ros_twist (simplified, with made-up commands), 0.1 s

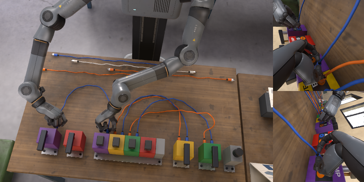R 663 -388 44, 60 10 -80, 12 97 21, 2, tips 17 32 108, 25 56 109, 6 46 63, -14 44 55. L 662 -148 42, 65 23 -72, -14 97 18, 2, tips 17 -32 107, 25 -56 109, 6 -45 63, -14 -43 56. Base. Camera 993 -2 1234, -43 -2 -90, -10 99 2

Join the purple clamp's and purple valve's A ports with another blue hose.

right_twist: {linear: {x: 0.005, y: 0.003, z: 0.003}, angular: {x: -0.02, y: -0.08, z: -0.01}}
right_gripper: {position: 0.000}
right_thumb: {thumb_x: -0.007, thumb_y: -0.012, thumb_z: 0.011}
right_index: {index_x: 0.000, index_y: 0.010, index_z: 0.010}
right_middle: {middle_x: 0.000, middle_y: 0.000, middle_z: 0.000}
right_ring: {ring_x: 0.000, ring_y: 0.000, ring_z: 0.000}
left_twist: {linear: {x: 0.008, y: 0.012, z: 0.004}, angular: {x: 0.00, y: 0.00, z: 0.00}}
left_gripper: {position: 0.000}
left_thumb: {thumb_x: 0.003, thumb_y: -0.018, thumb_z: -0.010}
left_index: {index_x: 0.000, index_y: 0.010, index_z: -0.010}
left_middle: {middle_x: 0.000, middle_y: 0.000, middle_z: 0.000}
left_ring: {ring_x: 0.000, ring_y: 0.000, ring_z: 0.000}
cmd_vel: {linear: {x: 0.000, y: 0.000}, angular: {z: 0.00}}
